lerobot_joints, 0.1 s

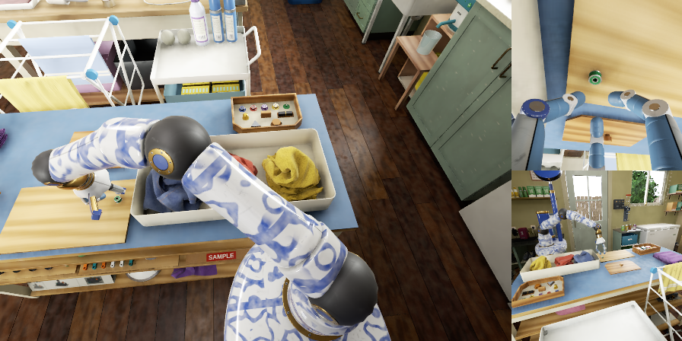R joints -47 58 29 67 -50 53 15, 412 547 69, 32 9 -94, 23 96 18, 34, tips 0 -25 147, 22 13 146, -22 13 146. Torso joints 526. Base. Camera 9 144 737, 54 -5 -84, -10 -100 0
{"j1.pos": -47.3, "j2.pos": 58.4, "j3.pos": 28.8, "j4.pos": 67.5, "j5.pos": -49.5, "j6.pos": 53.2, "j7.pos": 15.1, "grip.pos": 24, "thumb_x.pos": 0.0, "thumb_y.pos": -25.0, "thumb_z.pos": 146.7, "index_x.pos": 21.6, "index_y.pos": 12.5, "index_z.pos": 146.2, "middle_x.pos": -21.7, "middle_y.pos": 12.7, "middle_z.pos": 146.4, "t1.pos": 526.1, "forward.pos": 0.0, "left.pos": 0.0, "turn_left.pos": 0.0}

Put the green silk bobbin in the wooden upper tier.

{"j1.pos": -47.5, "j2.pos": 59.2, "j3.pos": 28.0, "j4.pos": 68.2, "j5.pos": -50.2, "j6.pos": 51.3, "j7.pos": 16.0, "grip.pos": 24, "thumb_x.pos": 0.0, "thumb_y.pos": -25.4, "thumb_z.pos": 145.9, "index_x.pos": 22.1, "index_y.pos": 13.0, "index_z.pos": 145.5, "middle_x.pos": -21.3, "middle_y.pos": 12.8, "middle_z.pos": 146.4, "t1.pos": 526.2, "forward.pos": -0.1, "left.pos": 0.2, "turn_left.pos": 0.0}
